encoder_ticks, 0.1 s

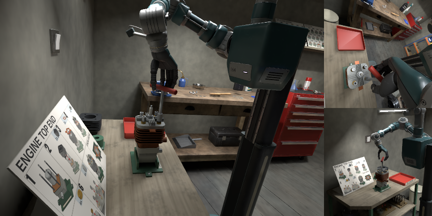R joints 115 15 -116 99 -51 90 25, 419 3 1131, 7 19 -98, -70 -69 -18, 38, tips 15 21 124, 21 73 125, 4 73 126, -13 74 122, -28 76 110. Torso joints 818. Base. Camera 574 645 1265, -26 -92 -30, -97 23 12
3357,2218,731,3179,1464,3077,2338,38,15,21,124,21,73,125,4,73,126,-13,74,122,-28,76,110,818,0,0,2048

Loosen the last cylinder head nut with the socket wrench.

3336,2121,707,3113,1506,3157,2383,38,15,20,124,21,73,125,4,73,126,-13,74,122,-28,76,110,818,0,0,2048
